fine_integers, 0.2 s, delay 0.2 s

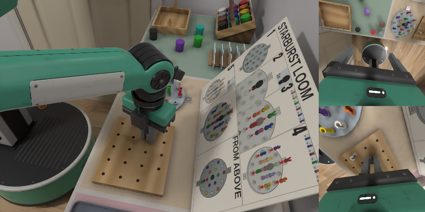R 675 -231 835, 0 0 -100, 94 -34 0, 12. L 551 155 1119, 0 0 -100, 0 -100 0, 110. Camera 756 -556 1302, -12 67 -73, 98 22 4
67532,-23125,83545,-25725,-18032,-46,1182,55140,15481,111906,-31410,-1,40,11000

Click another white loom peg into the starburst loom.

65976,-18723,88397,-21051,-23288,-72,4,55103,15480,111929,-31412,-1,20,11000
